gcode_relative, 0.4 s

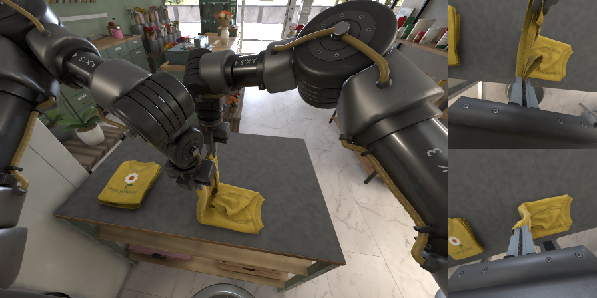R 525 87 1008, 0 0 -100, -16 -99 0, 4. L 392 108 1007, 21 -3 -98, -16 -99 0, 4. Base. Camera 133 8 1398, 73 7 -68, 10 -100 0

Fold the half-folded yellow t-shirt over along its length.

T1 G91 G1 X-3.0 Y-15.3 Z-14.3 A0.8 B-0.1 C0.0 S5.4
T2 G91 G1 X-3.0 Y-15.7 Z-14.4 A0.0 B0.0 C0.0 S5.5
